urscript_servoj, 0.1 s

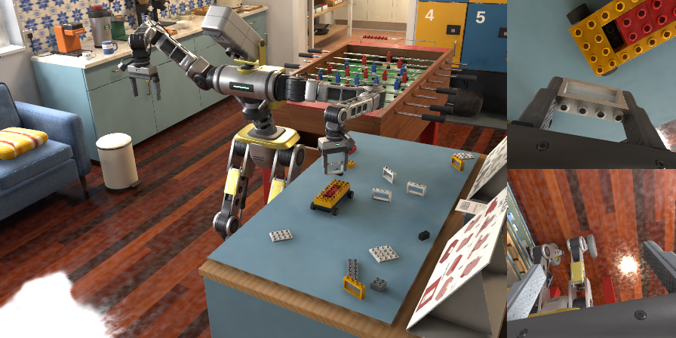R joints -19 134 39 103 -48 92 -144, 377 -273 1142, 0 0 -100, 0 -100 0, 110. L joints 104 112 -100 122 -93 95 56, 246 473 921, 0 0 -100, 72 -70 0, 63. Torso joints 376. Base. Camera 1738 1110 1743, -75 -49 -45, -53 85 -5
servoj([-0.3345, 2.3318, 0.6881, 1.7918, -0.8300, 1.6034, -2.5142]) # right
rq_move(0) # right
servoj([1.8128, 1.9589, -1.7437, 2.1356, -1.6220, 1.6598, 0.9823]) # left
rq_move(109) # left
set_torso([0.376])
set_base([0.000, 0.000, 0.0000])

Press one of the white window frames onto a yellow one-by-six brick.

servoj([1.7948, 1.8764, -1.7277, 2.0160, -1.6062, 1.6509, 1.2512]) # left
rq_move(132) # left
